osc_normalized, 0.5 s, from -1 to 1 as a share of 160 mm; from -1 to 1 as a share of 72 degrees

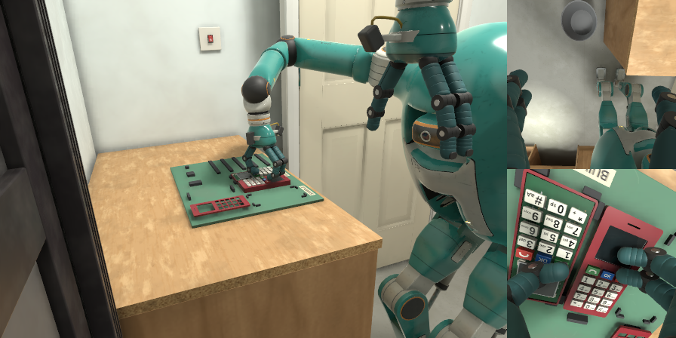R 457 -250 21, -3 7 -100, -46 89 7, 45, tips 0 -30 126, 12 32 130, -12 31 131. L 413 217 242, 0 0 -100, 0 -100 0, 126, tips 0 75 145, 12 -74 147, -12 -74 147. Base. Camera 735 570 354, -27 -90 -33, -95 31 -5

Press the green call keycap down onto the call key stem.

[0.016, 0.015, 0.231, -0.012, -0.007, -0.077, 0.20, 0.000, -0.001, -0.004, 0.000, 0.000, 0.000, 0.000, 0.000, 0.000, 0.000, 0.000, 0.000, 0.000, 0.000, 0.000, -1.00, 0.000, 0.000, 0.000, 0.000, 0.000, 0.000, 0.000, 0.000, 0.000, 0.000, 0.000, 0.000]
